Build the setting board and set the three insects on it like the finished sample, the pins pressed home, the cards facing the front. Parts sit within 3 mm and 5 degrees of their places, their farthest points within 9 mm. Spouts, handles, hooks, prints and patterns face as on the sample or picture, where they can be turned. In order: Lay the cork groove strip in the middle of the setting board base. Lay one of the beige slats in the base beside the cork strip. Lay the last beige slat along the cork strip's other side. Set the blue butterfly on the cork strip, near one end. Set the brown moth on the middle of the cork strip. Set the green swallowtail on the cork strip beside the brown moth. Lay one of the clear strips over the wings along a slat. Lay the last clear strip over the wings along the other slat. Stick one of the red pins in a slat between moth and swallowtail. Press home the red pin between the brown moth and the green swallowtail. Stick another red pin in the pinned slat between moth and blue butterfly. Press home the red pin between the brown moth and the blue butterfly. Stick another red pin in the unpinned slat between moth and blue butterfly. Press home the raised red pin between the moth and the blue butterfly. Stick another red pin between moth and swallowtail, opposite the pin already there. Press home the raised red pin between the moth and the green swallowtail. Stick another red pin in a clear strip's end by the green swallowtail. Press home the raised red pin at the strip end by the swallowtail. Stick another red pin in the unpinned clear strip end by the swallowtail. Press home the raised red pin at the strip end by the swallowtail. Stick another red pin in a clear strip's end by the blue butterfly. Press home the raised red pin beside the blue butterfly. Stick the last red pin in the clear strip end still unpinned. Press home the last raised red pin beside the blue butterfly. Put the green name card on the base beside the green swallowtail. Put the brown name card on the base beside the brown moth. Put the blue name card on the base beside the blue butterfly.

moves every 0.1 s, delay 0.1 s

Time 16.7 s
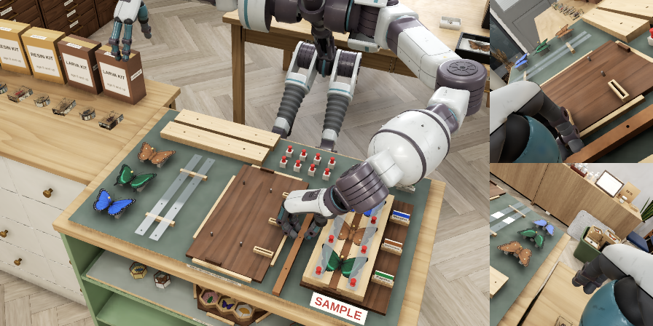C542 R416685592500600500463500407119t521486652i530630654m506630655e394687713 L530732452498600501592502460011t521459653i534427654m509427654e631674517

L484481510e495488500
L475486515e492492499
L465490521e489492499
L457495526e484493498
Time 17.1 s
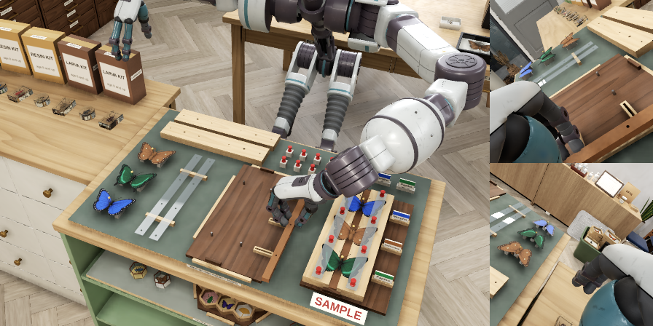C542 R416685593500600500463500407119t521486652i530630654m506630655e394687713 L521726458498600501592502460011t521459653i534427654m509427654e628670517

L454498528e482493498
L454501529e481496498
L460502525e482498498
L468502519e484499498
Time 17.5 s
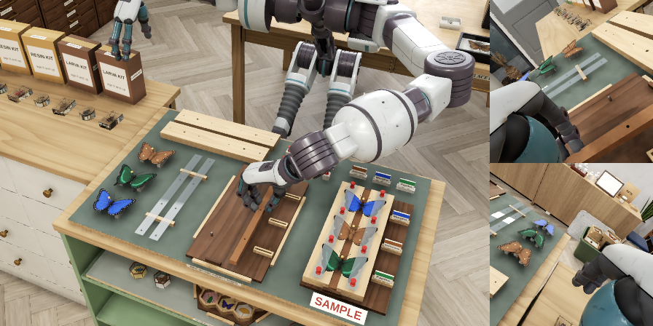C542 R416685593500600500463500407119t521486652i530630654m506630655e394686713 L503726469498600501592502460011t521459653i534427654m509427654e619667516

L479505513e490501499
L489507507
L496505502
L499505501
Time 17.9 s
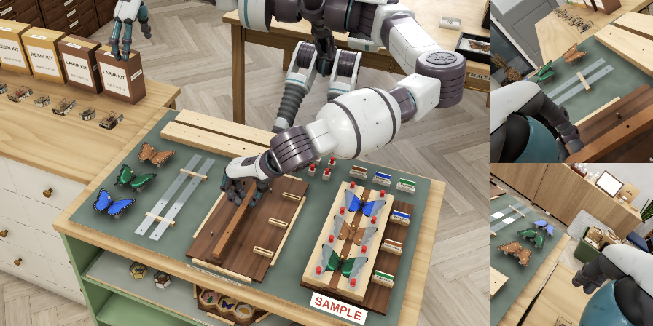C542 R416685593500600500463500407119t521486652i530630654m506630655e394687713 L497728473498600501592502460011t521459653i534427654m509427654e616668515

hold
hold
hold
L500502501498500503500
L499504501497500505500
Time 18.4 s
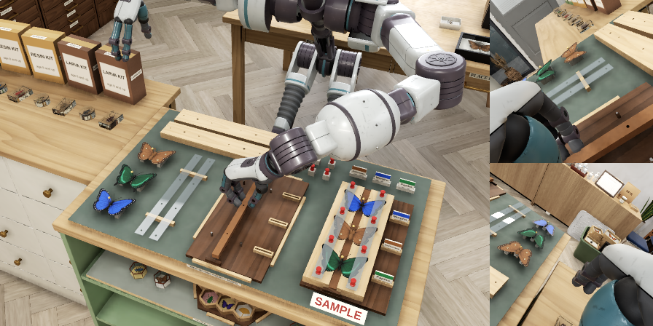C542 R416685593500600500463499407119t521486652i530630654m506630655e394687713 L497728473497600500592503460011t521459653i534427654m509427654e617669515

L499505501
L499504500
L500504501
L501504502
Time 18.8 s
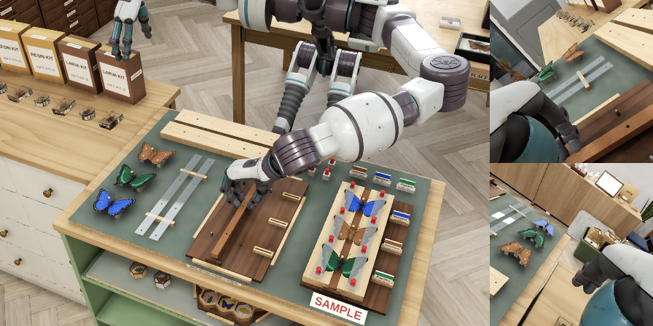C542 R416685592500600500463499407119t521486652i530630654m506630655e394687713 L496730473493600498591505460011t521459653i534427654m509427654e619671515

L501504502
L500505500
L500505500501500500500
L500504499502500499500
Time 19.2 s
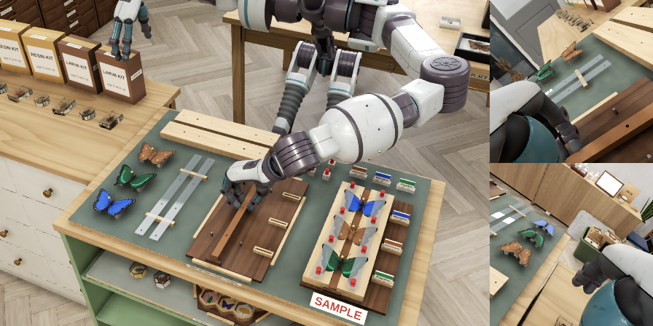C542 R416685593500600500463499407119t521486652i530630654m506630655e394687713 L496732473493600498591506460011t521459653i534427654m509427654e619672515

L500502499
hold
hold
Lt502487496i499506498m499507497
Lt500496499i500502499m500502499
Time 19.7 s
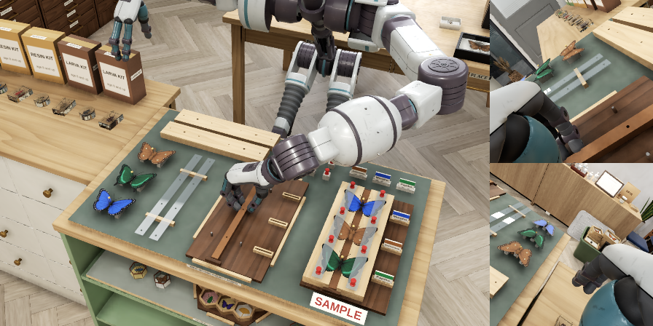C542 R416685593500600500463499407119t521486652i530630654m506630655e394687713 L496733473494600500591505460011t521459653i534427654m509427654e618672515

Lt500501500i500499500m500499500
hold
Lt500501500i500499500m500499500
Lt500501500i500499500
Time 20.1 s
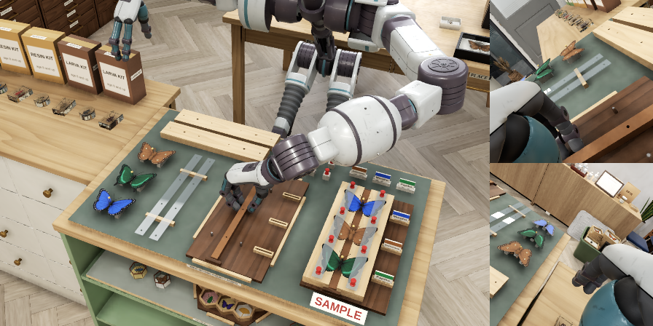C542 R416685593500600500463499407119t521486652i530630654m506630655e394687713 L496733473494600500591505460014t521460653i534426654m509425655e618672515

Lt500503500i500497500m500497500
Lt500508500i500492500m500492500
Lt500513500i500490500m500488499
Lt501518500i500488500m500488500
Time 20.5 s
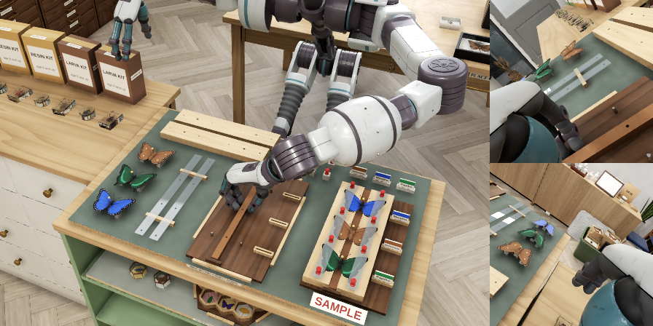C542 R416685593500600500463499407119t521486652i530630654m506630655e394687713 L496733473494600500591505460023t521464653i534420654m509420655e618672515

Lt501520500i500489500m500489500
Lt501519499i500490500m500491500
Lt500514499
hold
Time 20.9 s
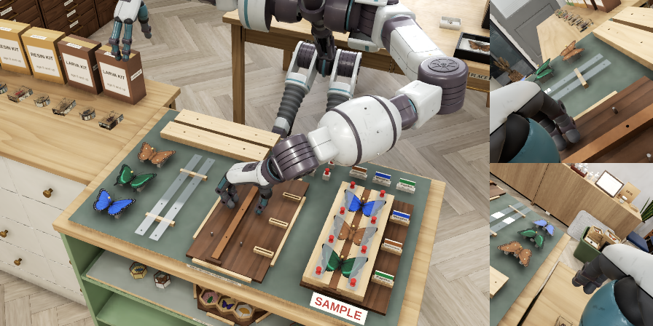C542 R416685593500600500463499407119t521486652i530630654m506630655e394687713 L496733473494600500592505460057t522484652i534407654m509407654e618672515

L500500500t500504500
L500494500t500500501
L499489501t500498501e500491501
L497486506501495500500t500492501
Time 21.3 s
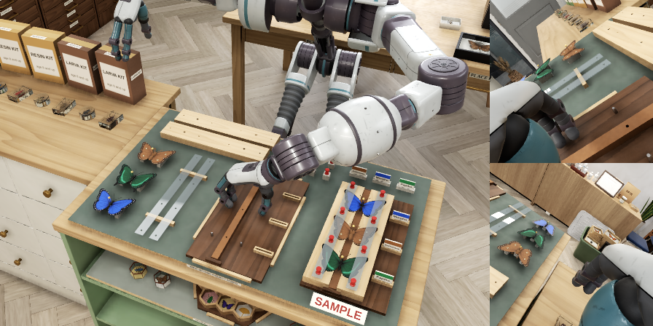C542 R416685592500600500463500407119t521486652i530630654m506630655e394687713 L496731473494600500592505460064t522489652i534405654m509405654e618671515

L495489513501489499500t500491501
L493492520501485498500t500492500
L492494525501483498500
L491496527501481498500e510471507
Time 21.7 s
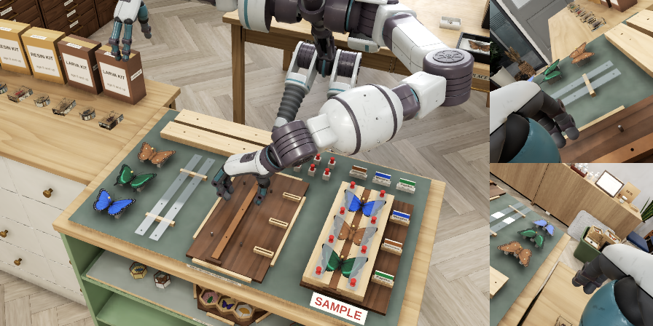C542 R416685593500600500463499407119t521486652i530630654m506630655e394687713 L494727479496600500597504475055t522480653i534405654m509405654e622663517

L490497528501481498500e507465509
L489497528501481499500e501464509
L490498528501481499500
L490499528501481498500e494465510
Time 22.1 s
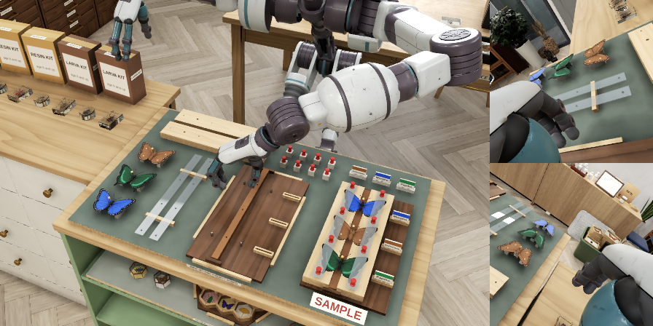C542 R416685593500600500463500407119t521486652i530630654m506630655e394687713 L490726490498600501600502502054t522479653i534405654m509405654e623649521

L491500528501481498500e491470509
L490500527501481498500e490475508
L490499527501482498500e487476508
L490499527501482498500e486479507
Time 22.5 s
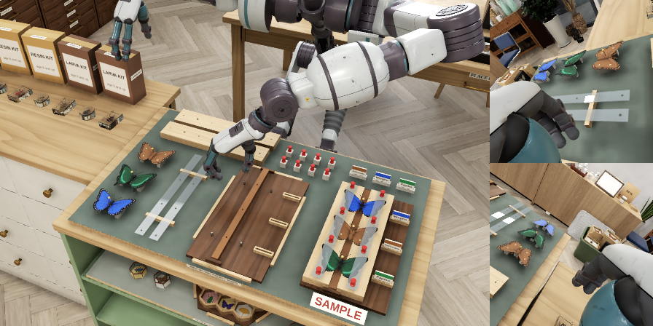C542 R416685593500600500463500407119t521486652i530630654m506630655e394687713 L487726502501600502596499528054t522479653i534405654m509405654e619637524

L490500528501481498500e485487504
L490501528501480498500e485494501
L490500527501481498500e483497500
L490500527501481498500e481502498
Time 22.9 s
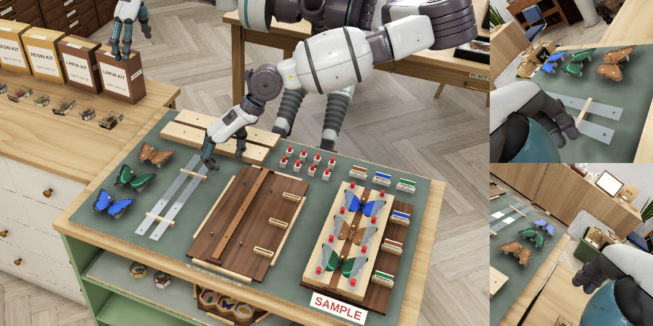C542 R416685593500600500463500407119t521486652i530630654m506630655e394687713 L483726513503600504585495553054t522479653i534405654m509405654e613633525

L490500527501481498500e480507496
L490501528501481498500e478507496
L490501527501481498500e476508496
L490502528501482498500
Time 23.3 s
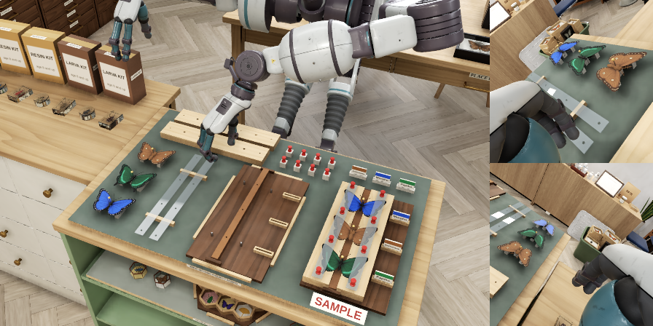C542 R416685592500600500463500407119t521486652i530630654m506630655e394687713 L479726525504600507568493573054t522479653i534405654m509405654e604636524

L490502527501482497500
L491502526501482497500e467498503
L492504523501484498500e472511498
L494506515501489499500e481512497
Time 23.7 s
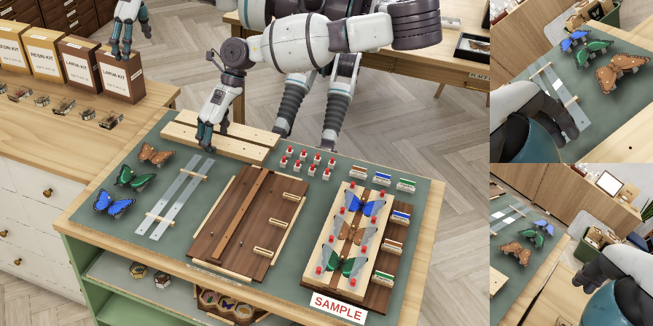C542 R416685593500600500463499407119t521486652i530630654m506630655e394686713 L475727536504599509546490588054t522479653i534405654m509405654e592637524

L497507507
L499505503500499499500
hold
hold
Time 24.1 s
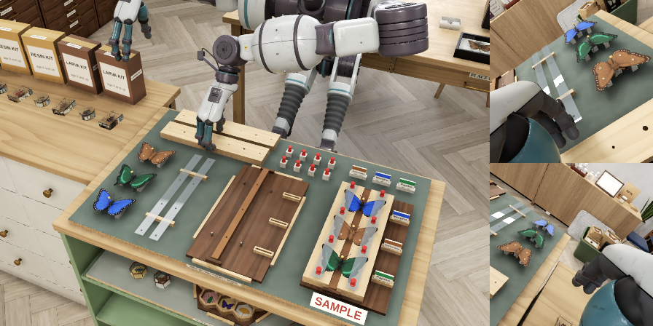C542 R416685592500600500463500407119t521486652i530630654m506630655e394687713 L474729539505599510540489591054t522479653i534405654m509405654e589639524

hold
L499503500
L497506500501500500500
L497508500
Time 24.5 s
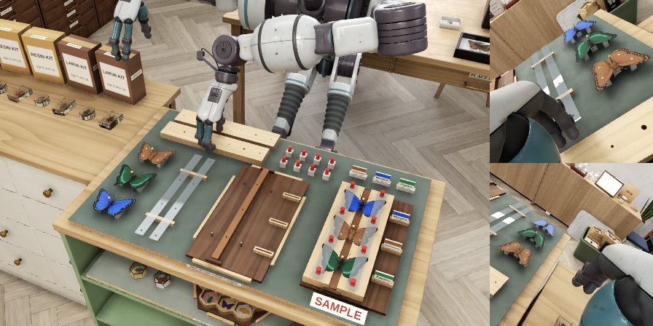C542 R416685593500600500463499407119t521486652i530630654m506630655e394687713 L474730539505599510540489591054t522479653i534405654m509405654e588640524

L498507500
L500505500
L500503500
hold
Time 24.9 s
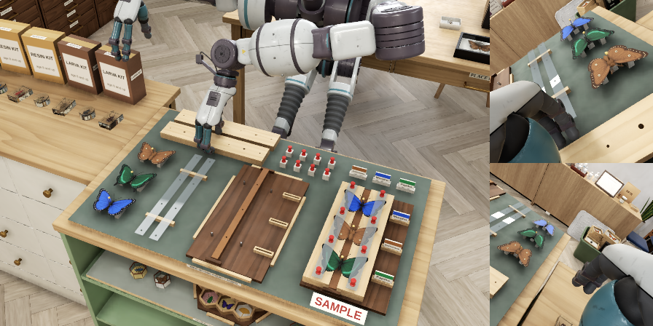C542 R416685593500600500463499407119t521486652i530630654m506630655e394687713 L473733539505599511540488591054t522479653i534405654m509405654e588641523

hold
hold
L500501500t499498500i500503500m500503500
Lt499497500i500505500m500504500
Lm500504500
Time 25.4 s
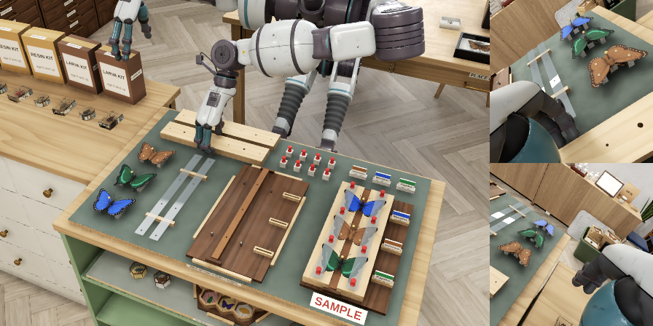C542 R416685593500600500463499407119t521486652i530630654m506630655e394687713 L473733539505599511540488591051t521478653i534407654m509407654e588641523

Lt500496500i500499500m500499500
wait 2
Lt500496500
Lt500496500
hold
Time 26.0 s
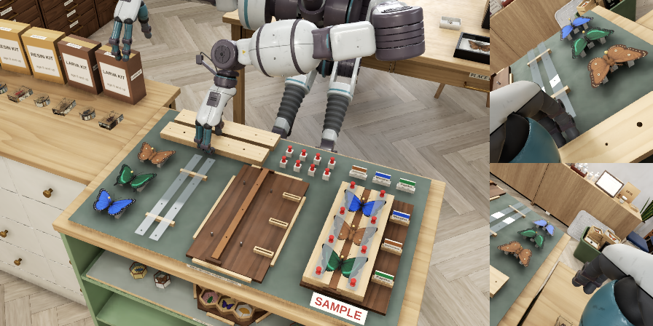C542 R416685593500600500463499407119t521486652i530630654m506630655e394687713 L473733539505599511540488591050t521476653i534405655m509405654e588641523

Lt500496500
hold
Lt500496500
Lt500496500
hold
Lt500495500
hold
hold
Lt500494500
hold
hold
Lt500493499
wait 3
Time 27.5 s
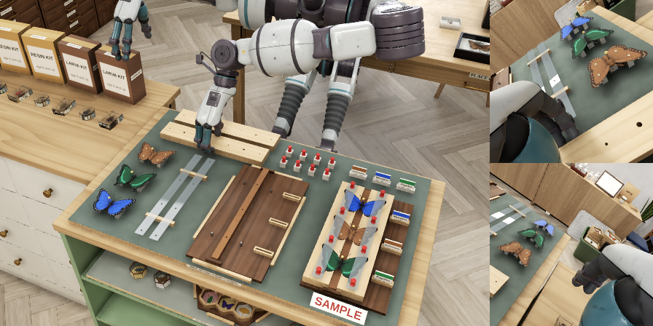C542 R416685593500600500463499407119t521486652i530630654m506630655e394687713 L473732539505599511540488591045t521470653i534406655m509405654e588641523

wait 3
Lt501495499i499502500m500502500
Lt502485496i499508499m500507498
Lt503474493i498513498m499512497
Lt503471492i499514498m499513497
Lm499513497
L500498500
L500490500t503470491
L501483498500503501500
L502479494500507501500e514491502
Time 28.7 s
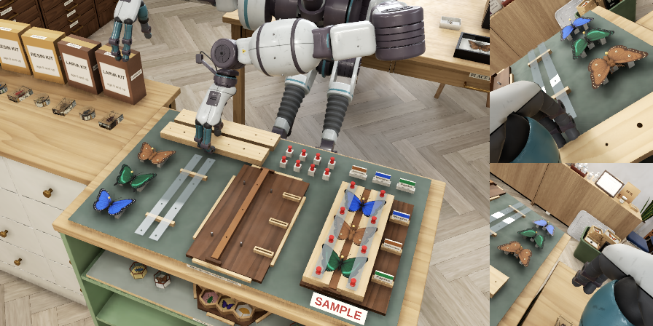C542 R416685592500600500463500407119t521486652i530630654m506630655e394687713 L473730539505599511540488591043t520470653i534407655m509407654e589640523

L505481487500512500500
L508483479499516500500
L511487473500518500500
L513491470500519501500
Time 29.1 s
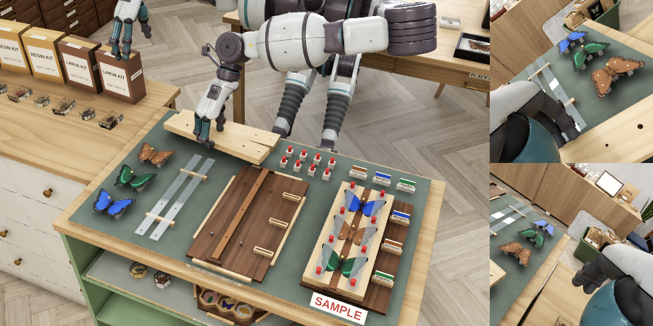C542 R416685593500600499463499407119t521486652i530630654m506630655e394687713 L476723533507599509556489582043t520470653i534407655m509407654e599640522

L513494469501519501500e534512495
L513496469500519500500e530512496
L513496468500518500500e526512497
L514498468500518500500
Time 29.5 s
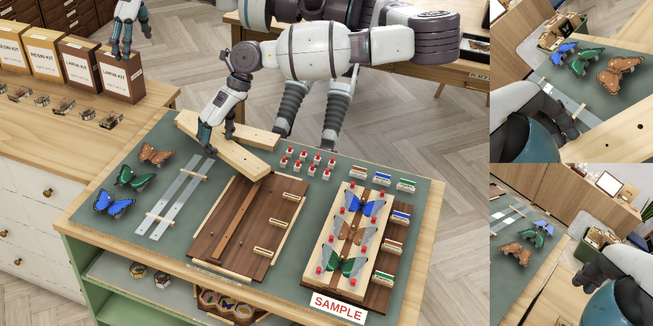C542 R416685593500600499463499407119t521486652i530630654m506630655e394687713 L481720520509599507576488564043t520470653i534407655m509407654e612645521

L514498468500519500500
L513500468500519500500
L513500468500519500500
L513500469500519500500e514518497
